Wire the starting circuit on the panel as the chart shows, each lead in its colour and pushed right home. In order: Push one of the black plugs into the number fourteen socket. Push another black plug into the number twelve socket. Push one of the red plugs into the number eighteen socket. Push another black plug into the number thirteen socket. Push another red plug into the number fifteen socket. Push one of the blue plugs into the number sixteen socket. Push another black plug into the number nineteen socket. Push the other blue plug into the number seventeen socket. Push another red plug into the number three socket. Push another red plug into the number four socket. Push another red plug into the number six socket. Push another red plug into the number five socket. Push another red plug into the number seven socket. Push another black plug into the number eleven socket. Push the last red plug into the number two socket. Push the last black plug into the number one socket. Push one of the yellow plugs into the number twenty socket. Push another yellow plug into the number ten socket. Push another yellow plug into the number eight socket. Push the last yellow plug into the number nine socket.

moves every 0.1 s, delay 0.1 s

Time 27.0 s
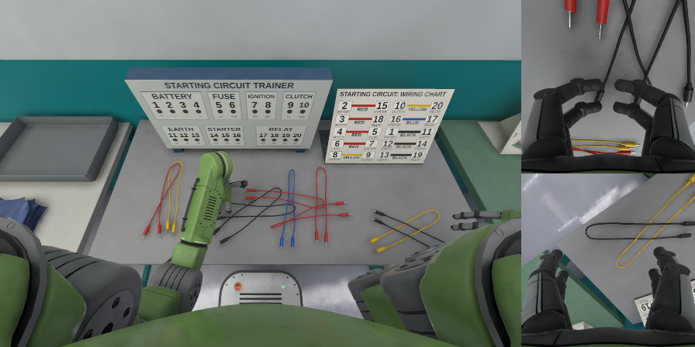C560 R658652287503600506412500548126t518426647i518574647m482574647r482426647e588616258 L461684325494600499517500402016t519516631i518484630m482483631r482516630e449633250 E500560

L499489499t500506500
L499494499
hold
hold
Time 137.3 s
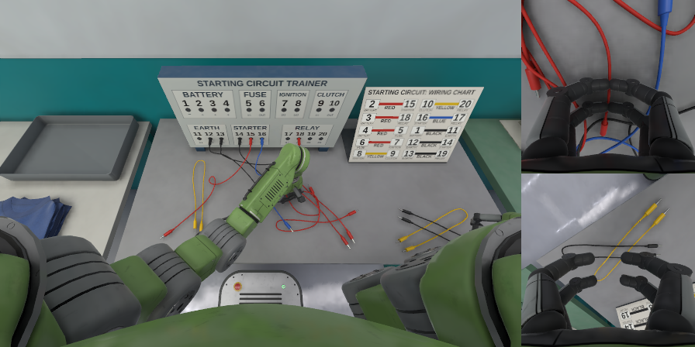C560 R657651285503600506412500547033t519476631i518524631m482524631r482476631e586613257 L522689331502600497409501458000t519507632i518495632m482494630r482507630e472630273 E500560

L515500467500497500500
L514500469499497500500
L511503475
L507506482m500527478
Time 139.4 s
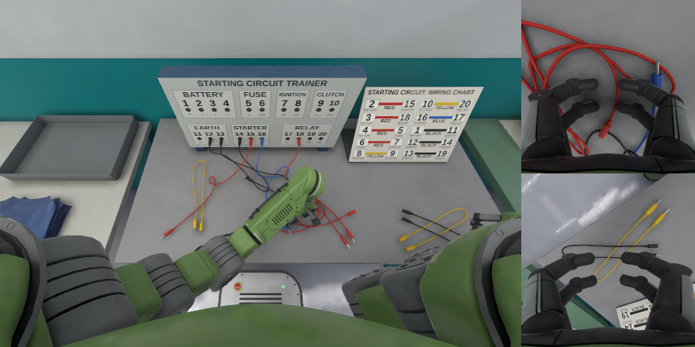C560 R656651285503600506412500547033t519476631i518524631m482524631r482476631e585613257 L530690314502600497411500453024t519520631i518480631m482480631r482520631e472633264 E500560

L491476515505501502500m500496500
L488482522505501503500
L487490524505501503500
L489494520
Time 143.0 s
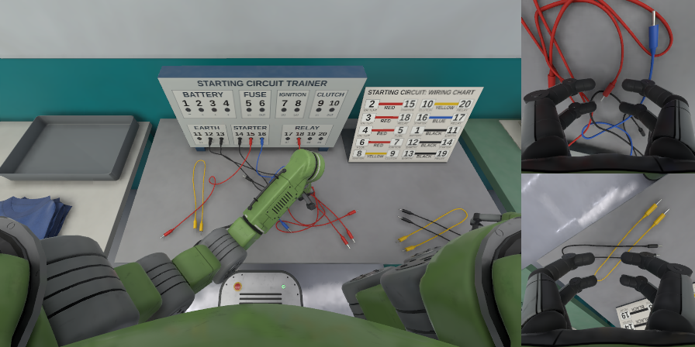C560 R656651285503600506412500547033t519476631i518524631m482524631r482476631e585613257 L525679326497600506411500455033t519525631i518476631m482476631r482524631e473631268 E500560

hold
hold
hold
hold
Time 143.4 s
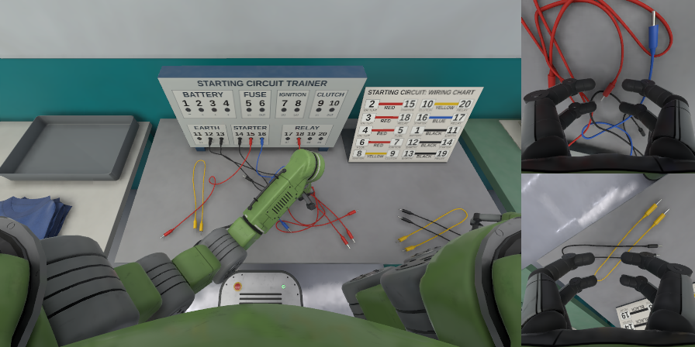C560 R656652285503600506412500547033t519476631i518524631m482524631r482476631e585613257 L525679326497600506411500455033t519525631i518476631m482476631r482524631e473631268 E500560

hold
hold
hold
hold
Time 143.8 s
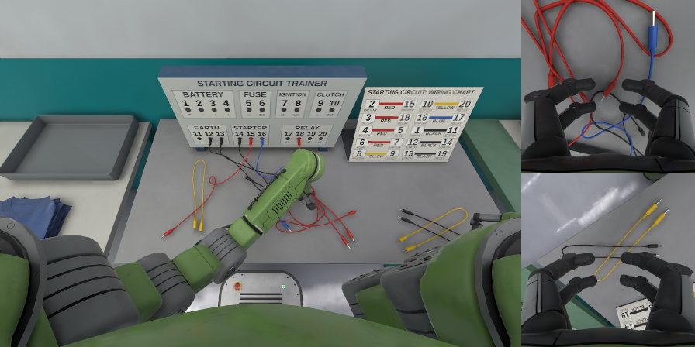C560 R656651285503600506412500547033t519476631i518524631m482524631r482476631e585613257 L525679326497600506411500455033t519525631i518476631m482476631r482524631e473631268 E500560

hold
hold
hold
hold
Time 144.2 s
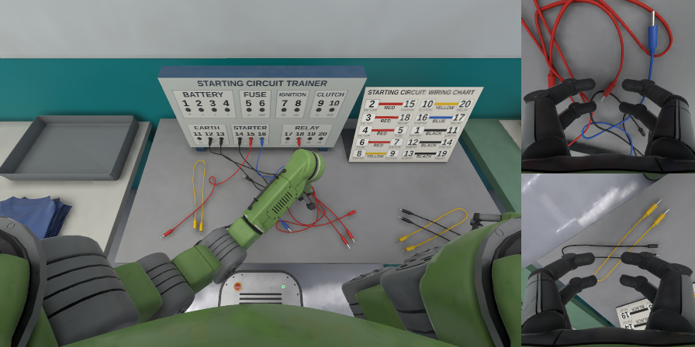C560 R656652285503600506412500547033t519476631i518524631m482524631r482476631e585613257 L525679326497600506411500455033t519525631i518476631m482476631r482524631e473631268 E500560

hold
hold
hold
hold
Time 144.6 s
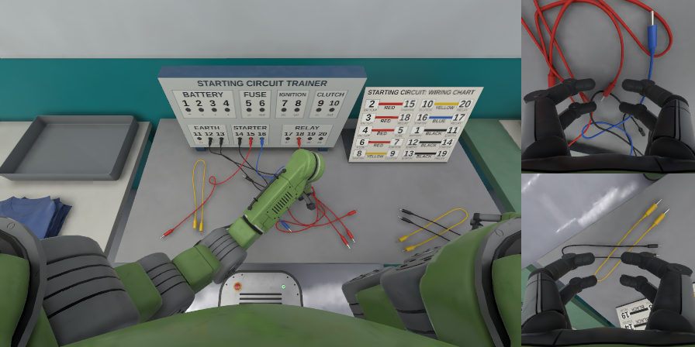C560 R656652285503600506412500547033t519476631i518524631m482524631r482476631e585613257 L525679326497600506411500455033t519525631i518476631m482476631r482524631e473631268 E500560

hold
hold
hold
hold
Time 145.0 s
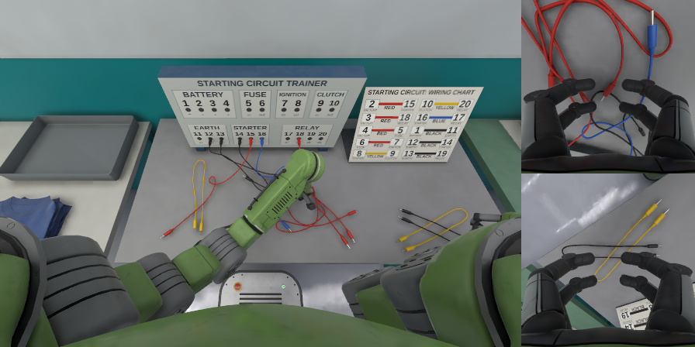C560 R656652285503600506412500547033t519476631i518524631m482524631r482476631e585613257 L525679326497600506411500455033t519525631i518476631m482476631r482524631e473631268 E500560

hold
hold
hold
R490500507500499500500 L496488500
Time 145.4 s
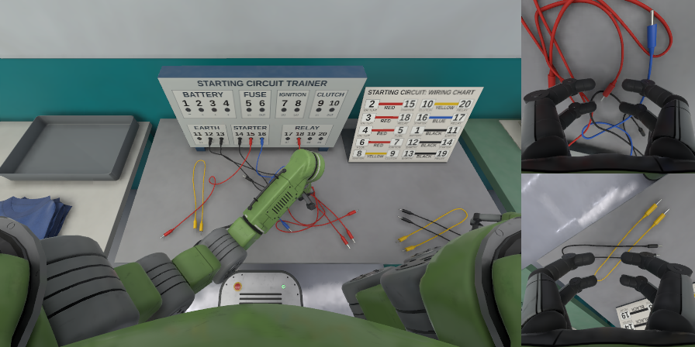C560 R656652285503600506412500547033t519476631i518524631m482524631r482476631e585613257 L525679326497600506411500455033t519525631i518476631m482476631r482524631e473631268 E500560

R480502516500497500500 L490478501
R469503525500493500500 L474475505500502500500
R461504532500490500500 L457480508500503500500
R455505538500488500500 L444485511500505500500
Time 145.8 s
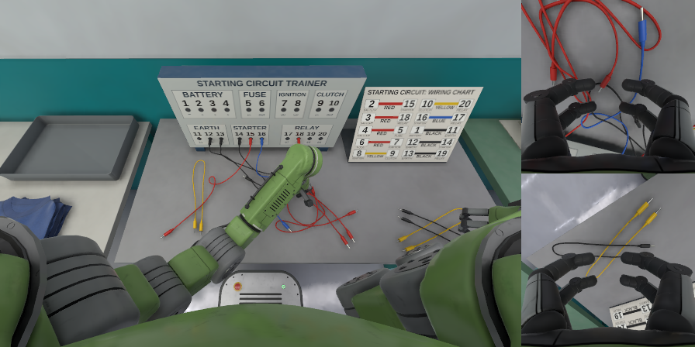C560 R650653291503600506410500543033t519476631i518524631m482524631r482476631e580615258 L520673327498600506410501456033t519525631i518476631m482476631r482524631e470630268 E500560

R452506540501487500500e477510507 L438490513500506501500
R451507541501486501500e480511507 L436492514500507501500
R452507541500485501500e481508508 L437492513500507501500e487498496
R452507542500483501500 L436493513500507501500
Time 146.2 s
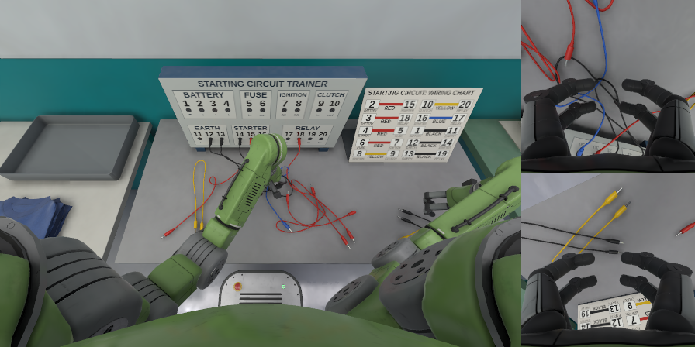C560 R631656307502600507404500527033t519476631i518524631m482524631r482476631e571619261 L497668332499600507407501463033t519525631i518476631m482476631r482524631e461630265 E500560

R452507542501483501500 L436494513500508501500
R451507542501482501500 L435492514500508501500
R451506542501482500500 L435492513500508501500
R451506541501482500500 L436492513500509501500
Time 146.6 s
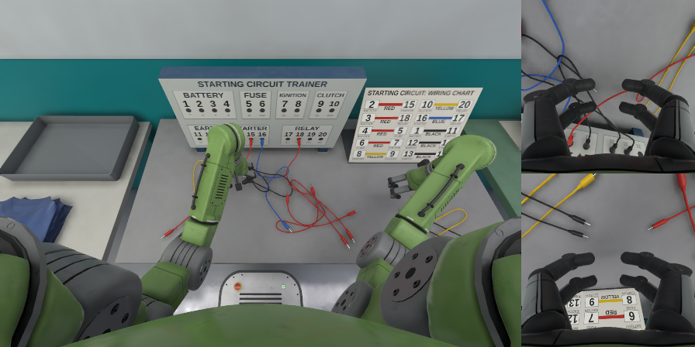C560 R611659325500600506400500503033t519476631i518524631m482524631r482476631e564621265 L471665337500600507404501474033t519525631i518476631m482476631r482524631e453630263 E500560

R450506539501481501500 L436493513500509501500
R446505535501481501500 L435493514500509501500
R443503528501481501500 L435492513501510501500
R440500519501481500500 L435492510501510501500
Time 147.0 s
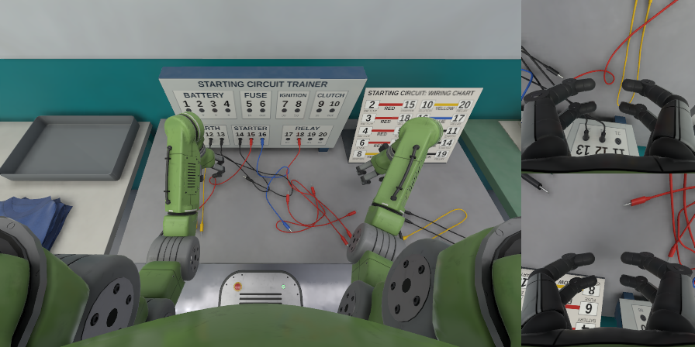C560 R591662341498600506403500476033t519476631i518524631m482524631r482476631e560622270 L445662343501600507401502486033t519525631i518476631m482476631r482524631e447627266 E500560

R437499511501481501500 L435492506500510501500
R436498505500481501500 L435493498500510501500
R435497502500481501500e483503498 L435493491501510501500
R436497500500482501500 L437494483501509501500
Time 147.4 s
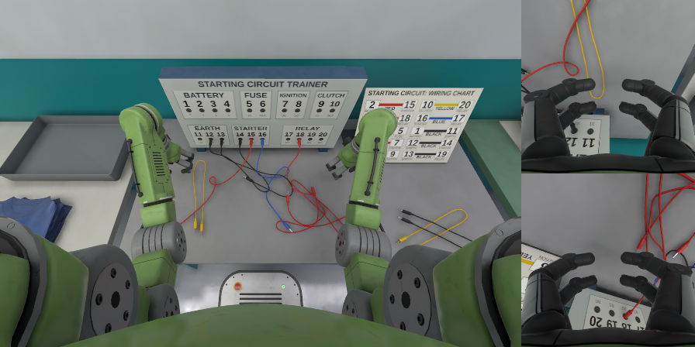C560 R566662346497600506413500451033t519476631i518524631m482524631r482476631e552622270 L419659345502600507400502500033t519525631i518476631m482476631r482524631e439623271 E500560

R436497499500483501500 L438494478500509501500
R436497499500483501500 L441494473500509501500
R436497500500484501500 L443494471500509501500
R437499500500484501500 L445495467500509502500
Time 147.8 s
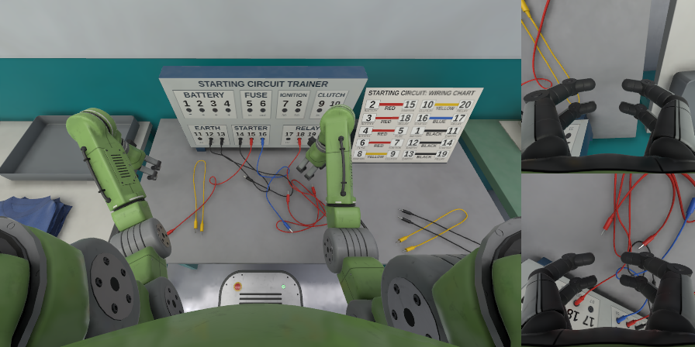C560 R539661346496600505428500431033t519476631i518524631m482524631r482476631e546622270 L394657337503600507401502514033t519525631i518476631m482476631r482524631e431619270 E500560

R437502500500485501500 L447495463500509502500
R438510500500486501500 L450495458500509501500
R443516500501488501500 L453495456500508501500
R452522499501490501500 L455495454500508501500
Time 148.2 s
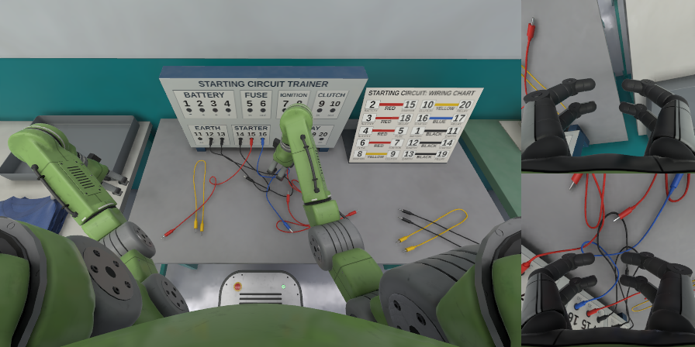C560 R513662347495600504444500417033t519476631i518524631m482524631r482476631e538621273 L373655322503600507404501527033t519525631i518476631m482476631r482524631e423616266 E500560

R463523500500492501500 L456495453499508501500
R475520500e493504505 L457494452499507501500e481481488
R485514500501499501500e494507503 L458494453500506501500
R494507500 L460494456500506501500
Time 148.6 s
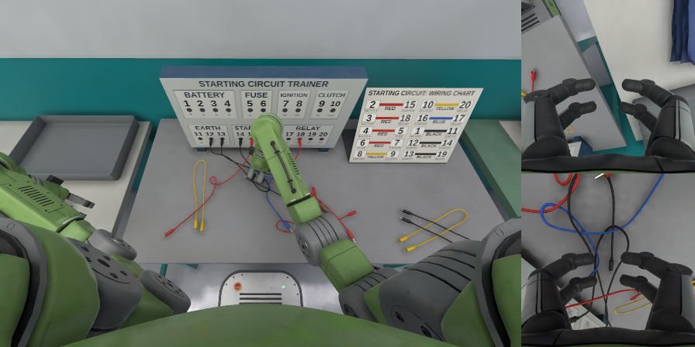C560 R496671346494600502454500411033t519476631i518524631m482524631r482476631e532623276 L354654303504600507407501537033t519525631i518476631m482476631r482524631e416611261 E500560

R499502499 L464496460499505500500
L471495468499503501500
L479497476
L489498487500501501500
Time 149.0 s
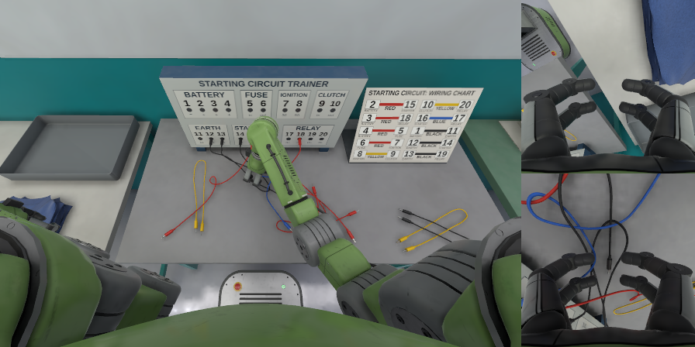C560 R494673347494600503454500411033t519476631i518524631m482524631r482476631e531624276 L339652287504600507410501543033t519525631i518476631m482476631r482524631e408606257 E500560

hold
hold
hold
hold
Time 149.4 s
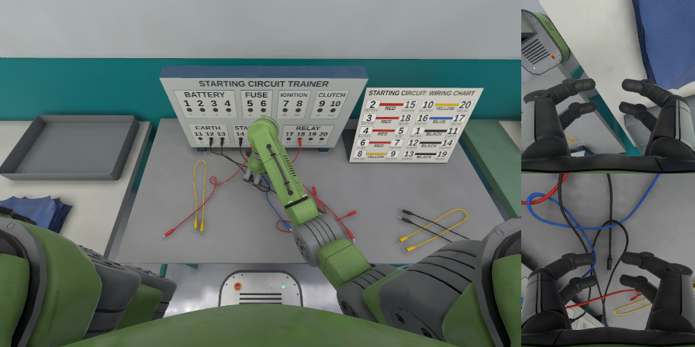C560 R495673347494600503454500411033t519476631i518524631m482524631r482476631e532624276 L336652284504600507410501544033t519525631i518476631m482476631r482524631e406605256 E500560

hold
R502500498 L502499498
hold
L502498499
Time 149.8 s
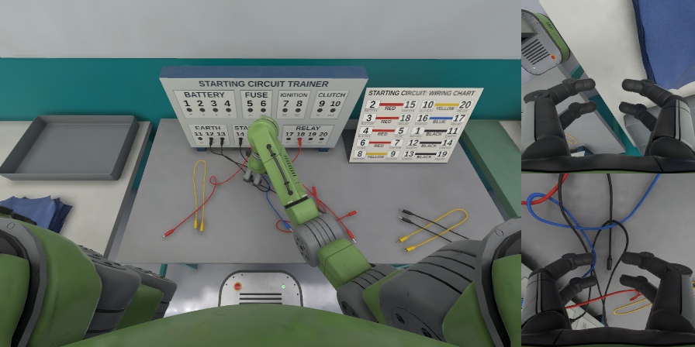C560 R495673347494600503454500411033t519476631i518524631m482524631r482476631e532625276 L336652284504600506410501544033t519525631i518476631m482476631r482524631e406605256 E500560

hold
hold
hold
hold
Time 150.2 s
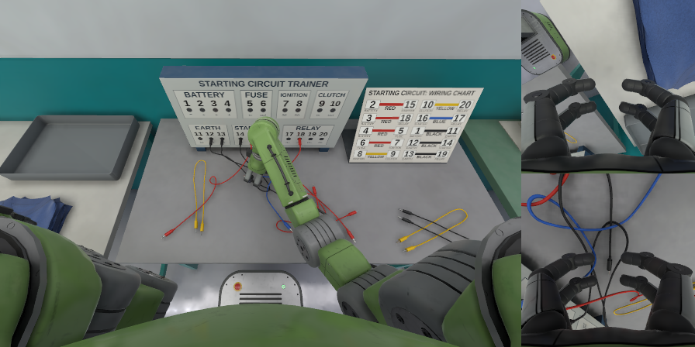C560 R495673347494600503454500411033t519476631i518524631m482524631r482476631e532625276 L336651284504600506410500544033t519525631i518476631m482476631r482524631e406605256 E500560

hold
hold
hold
hold
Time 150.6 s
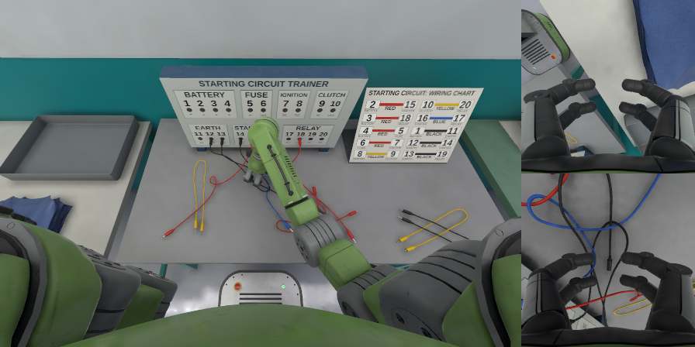C560 R495673347494600503454500411033t519476631i518524631m482524631r482476631e532625276 L337651284504600506410500544033t519525631i518476631m482476631r482524631e406605256 E500560

hold
hold
hold
hold
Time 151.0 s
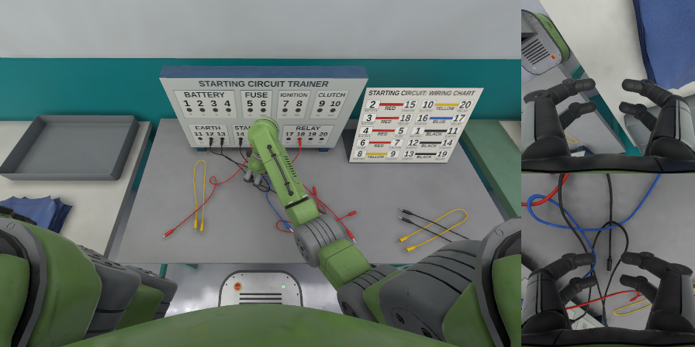C560 R495673347494600503454500411033t519476631i518524631m482524631r482476631e532625276 L337651284504600506410500544033t519525631i518476631m482476631r482524631e406605256 E500560

hold
hold
hold
hold
